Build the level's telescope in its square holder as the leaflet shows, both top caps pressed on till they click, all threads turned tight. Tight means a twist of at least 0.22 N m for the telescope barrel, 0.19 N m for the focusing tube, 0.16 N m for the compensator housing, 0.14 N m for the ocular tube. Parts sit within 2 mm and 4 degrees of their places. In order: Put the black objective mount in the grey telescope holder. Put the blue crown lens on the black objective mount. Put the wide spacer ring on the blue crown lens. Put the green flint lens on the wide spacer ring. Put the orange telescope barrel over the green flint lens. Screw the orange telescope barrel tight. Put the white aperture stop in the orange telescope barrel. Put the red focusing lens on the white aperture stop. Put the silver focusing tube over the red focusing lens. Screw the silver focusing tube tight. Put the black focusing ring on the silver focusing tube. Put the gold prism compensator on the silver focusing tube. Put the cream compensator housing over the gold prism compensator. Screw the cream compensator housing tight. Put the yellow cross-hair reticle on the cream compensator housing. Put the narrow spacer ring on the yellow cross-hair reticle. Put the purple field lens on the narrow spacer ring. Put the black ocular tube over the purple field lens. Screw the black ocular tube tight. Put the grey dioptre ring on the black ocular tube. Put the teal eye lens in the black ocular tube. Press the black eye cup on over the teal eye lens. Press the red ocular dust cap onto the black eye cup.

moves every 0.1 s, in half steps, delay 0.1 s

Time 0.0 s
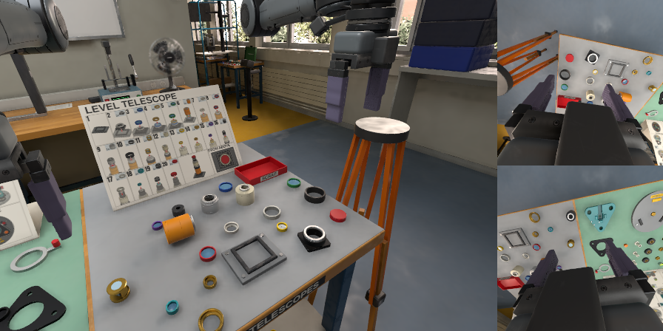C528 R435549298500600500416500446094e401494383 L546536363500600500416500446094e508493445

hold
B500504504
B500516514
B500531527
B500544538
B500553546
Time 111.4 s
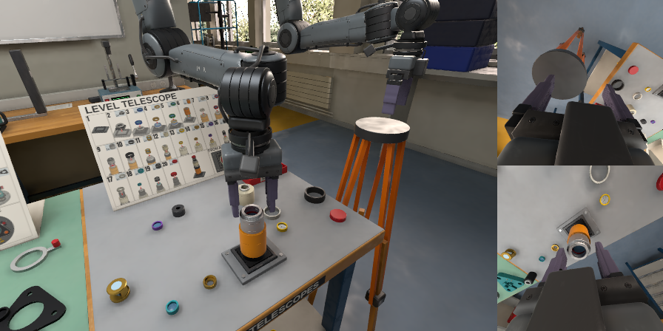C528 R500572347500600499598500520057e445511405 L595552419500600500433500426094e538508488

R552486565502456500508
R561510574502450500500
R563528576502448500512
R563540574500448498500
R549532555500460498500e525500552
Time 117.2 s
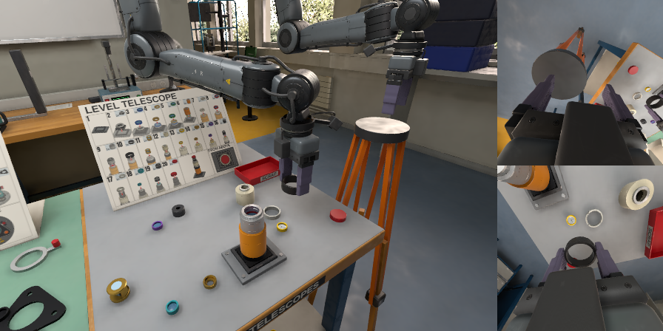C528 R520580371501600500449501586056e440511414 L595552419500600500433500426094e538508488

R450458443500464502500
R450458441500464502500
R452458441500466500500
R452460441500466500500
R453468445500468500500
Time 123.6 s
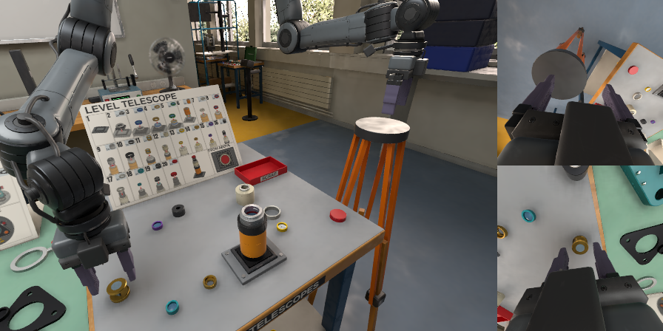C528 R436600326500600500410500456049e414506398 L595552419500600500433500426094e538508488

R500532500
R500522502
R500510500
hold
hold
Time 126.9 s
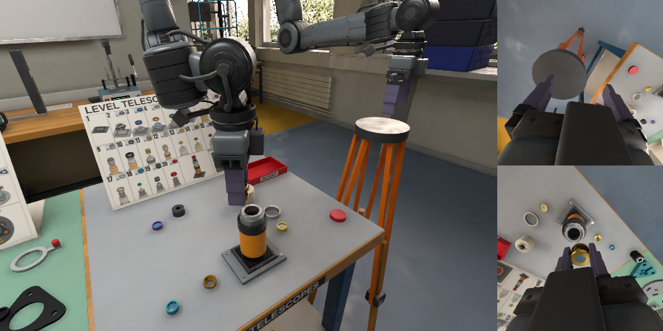C528 R495566345500600500494499400033e452511413 L595552419500600500433500426094e538508488

R514520505500490498500
R504520502500494498500
R500512500
R500504500
hold
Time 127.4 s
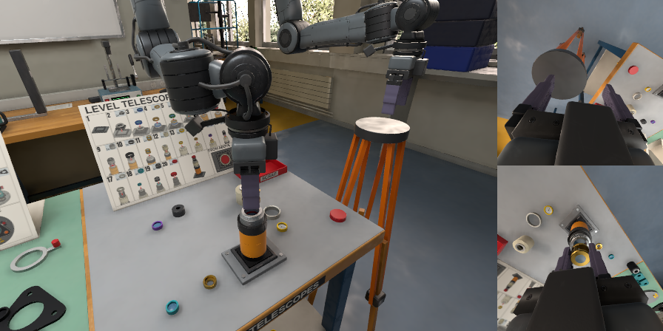C528 R498570346500600499502499400033e448511410 L595552419500600500433500426094e538508488

hold
R500510498
R500520498
R498520500
R500516500
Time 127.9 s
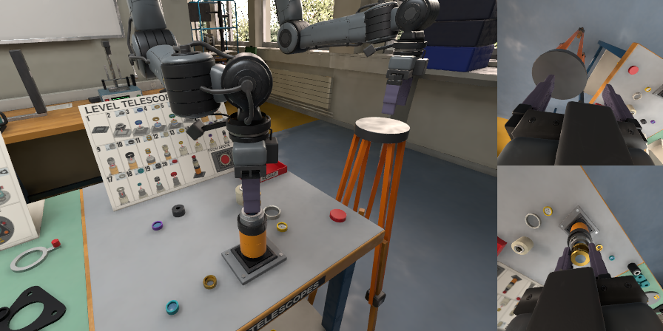C528 R498573346500600499502499400033e445511407 L595552419500600500433500426094e538508488

R500512500
R498510500
hold
hold
hold
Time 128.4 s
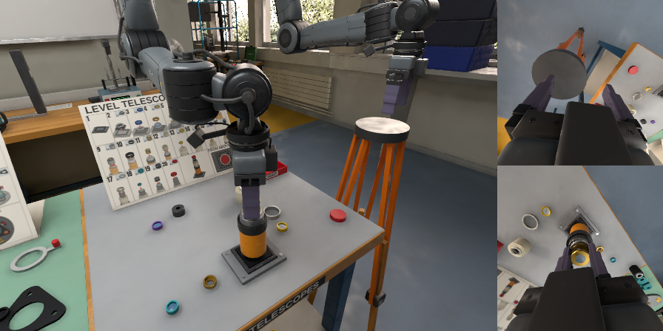C528 R498575346500600500502500400033e442511406 L595552419500600500433500426094e538508488

R500502500500500500511
hold
hold
hold
R500500500
hold
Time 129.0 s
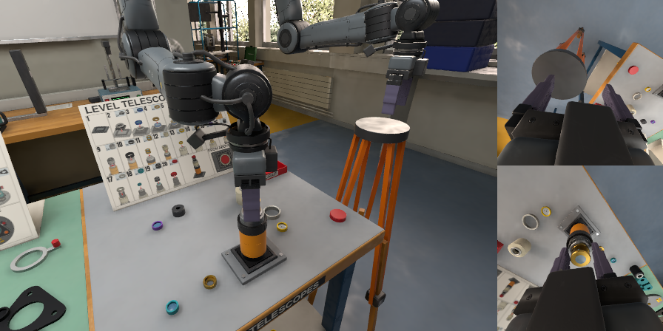C528 R498575346500600500502500400044e442511405 L595552419500600500433500426094e538508488

R500490500
R500474500
R502474500
R502486500e509500521
Re493502518
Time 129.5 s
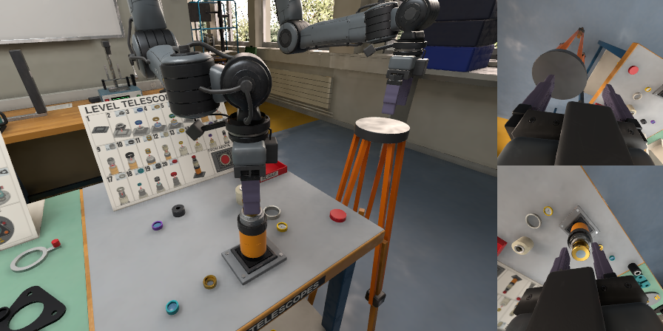C528 R498571346500600500502500400044e446511410 L595552419500600500433500426094e538508488

Re487502515
Re485502513
Re485500513
hold
Re485500509
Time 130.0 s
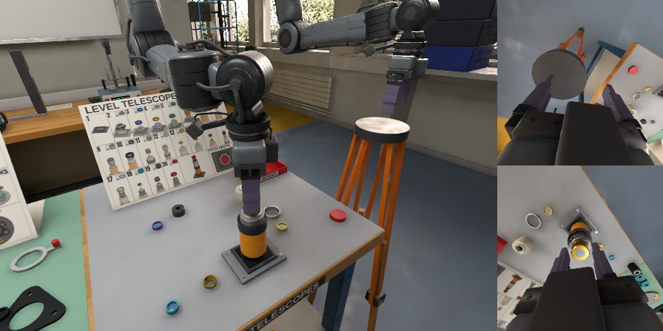C528 R498571346500600500502500400044e444511413 L595552419500600500433500426094e538508488

R500492502500498500503
R497464514500492500500
R498446526500486500508e504500536
R497460550500478500500e489498547
R491488574500470502512e475496552
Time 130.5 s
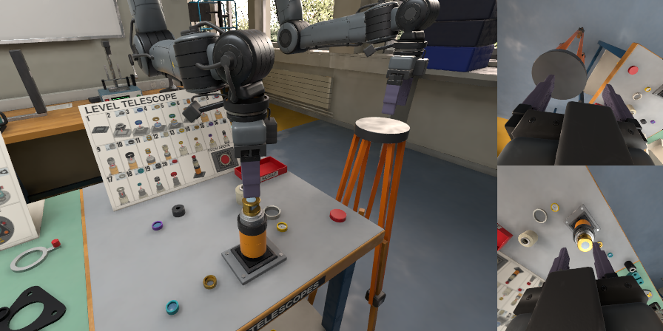C528 R498563352501600500512500401052e443511422 L595552419500600500433500426094e538508488

R491514586500466502500e457494549
R490532588500464500506
R490542588500464500500
R492546588502464500500
R493548584502462500500
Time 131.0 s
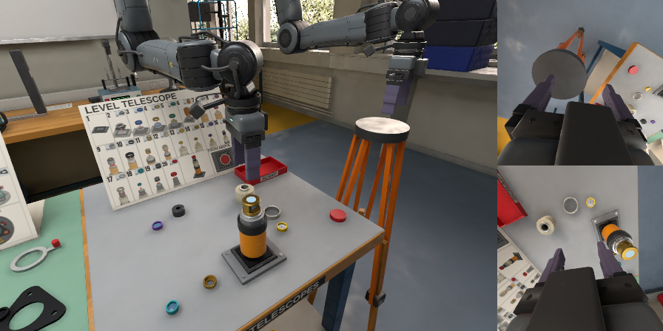C528 R495571376500600500545500411064e426509429 L595552419500600500433500426094e538508488

R493552582502462498500
R491556578500464498500
R494558570500468500503
R495558552502472500500
R498550532502478500500
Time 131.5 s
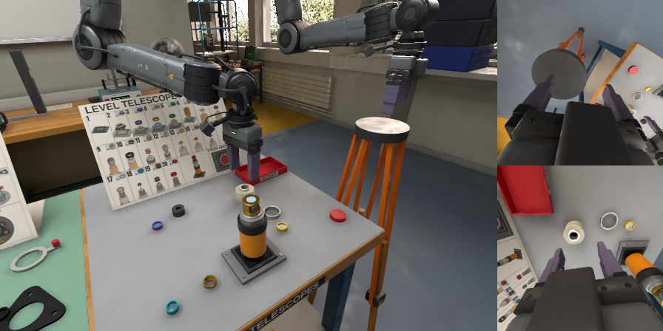C528 R493586395500600500571500430064e411506414 L595552419500600500433500426094e538508488

R499536512500486500500
R500522502
R500510498
R500504500
hold
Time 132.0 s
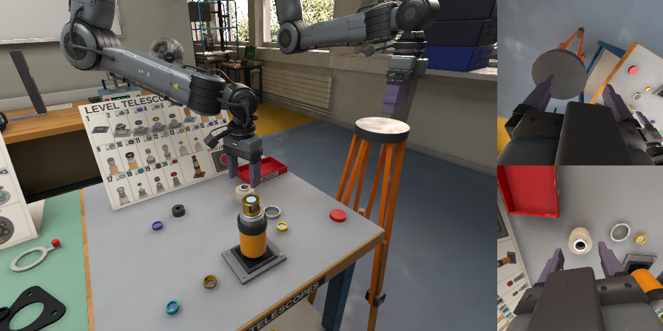C528 R493592397499600500575500434067e411506408 L595552419500600500433500426094e538508488

hold
R500516500
R500532500500498498500
R502544498
R500548500
R500540500
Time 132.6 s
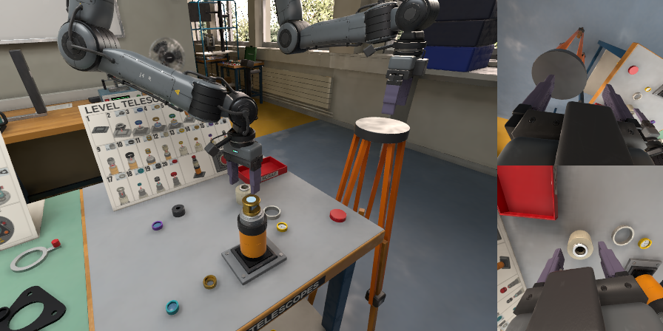C528 R493598397500600500576500435067e412506405 L595552419500600500433500426094e538508488

R498526500
R500512500
hold
hold
R500500500500500500476
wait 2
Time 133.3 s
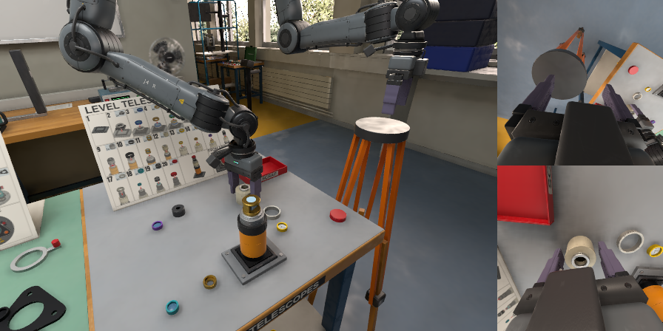C528 R493604397500600500576500435067e414507402 L595552419500600500433500426094e538508488

hold
hold
hold
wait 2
Re502500494
Re506496472
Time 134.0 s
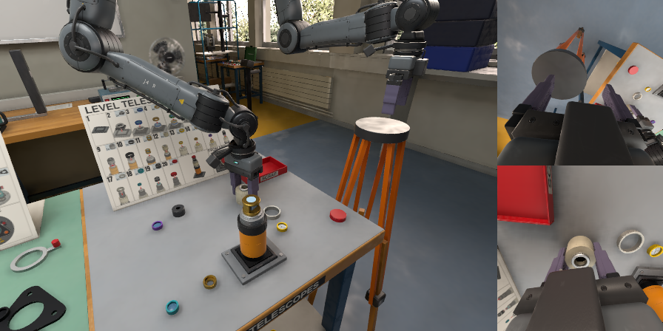C528 R493604397500600500576500435050e414507402 L595552419500600500433500426094e538508488

Re511494453
Re514492445
Re518490445
Re520488445
R502500500e522488445
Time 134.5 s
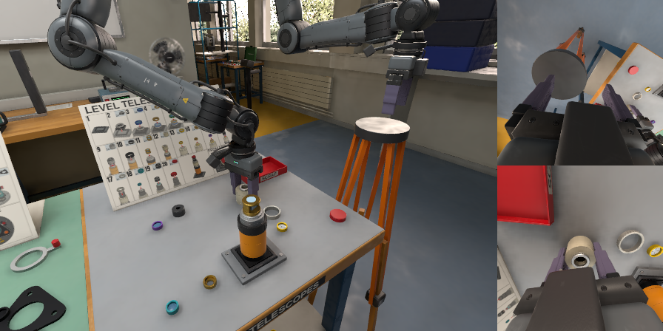C528 R493604397500600500576500435050e417505391 L595552419500600500433500426094e538508488

Re526486446
Re527484448
Re529482450
Re531482452
Re533480454
